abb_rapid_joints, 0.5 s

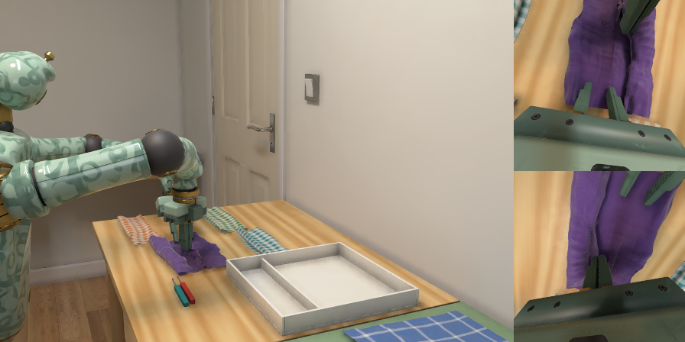R joints 122 10 -113 87 -96 82 -73, 546 -9 38, -1 4 -100, 86 50 1, 2. L joints 101 42 -94 95 -92 68 -63, 569 109 17, 0 -53 -85, -100 -1 0, 29. Torso joints 168. Base. Camera 190 -1307 521, 39 90 -21, 92 -40 -1
T_ROB_R: MoveAbsJ [121.9,9.9,-112.9,86.7,-96.1,82.1,-73.0], vmax, fine, tool0;
T_ROB_R: g_MoveTo 1.6;
T_ROB_L: MoveAbsJ [100.8,42.3,-93.5,95.0,-92.1,68.0,-62.7], vmax, fine, tool0;
T_ROB_L: g_MoveTo 28.6;
Set_torso [167.6];
Set_base [0.0,0.0,0.0];

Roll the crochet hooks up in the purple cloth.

T_ROB_R: MoveAbsJ [124.1,10.8,-111.7,89.2,-95.6,83.8,-66.5], vmax, fine, tool0;
T_ROB_R: g_MoveTo 3.7;
Set_base [0.0,0.1,0.0];
